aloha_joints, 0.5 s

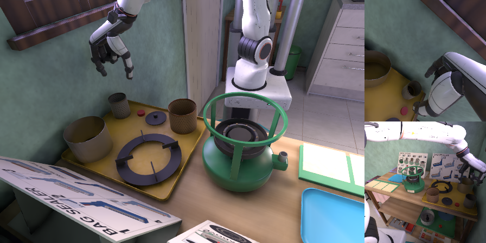R joints 46 10 92 -52 69 46, 419 -498 204, 1 1 -100, -14 -99 -1, 56, tips 22 14 177, 22 119 178, 9 62 105, -14 57 94, -30 56 84. Torso joints 395. Base. Camera 1012 -121 527, -73 -19 -65, -19 98 -6
[0.799, 0.168, 1.598, -0.910, 1.206, 0.805, 0.41, 0.022, 0.014, 0.177, 0.022, 0.119, 0.178, 0.009, 0.062, 0.105, -0.014, 0.057, 0.094, -0.030, 0.056, 0.084, 0.395, 0.000, 0.000, 0.000]

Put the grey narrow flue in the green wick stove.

[0.757, 0.400, 1.375, -1.156, 1.655, 1.160, 0.41, 0.022, 0.013, 0.177, 0.022, 0.120, 0.178, 0.009, 0.062, 0.105, -0.014, 0.057, 0.093, -0.030, 0.055, 0.084, 0.395, 0.000, 0.000, 0.000]
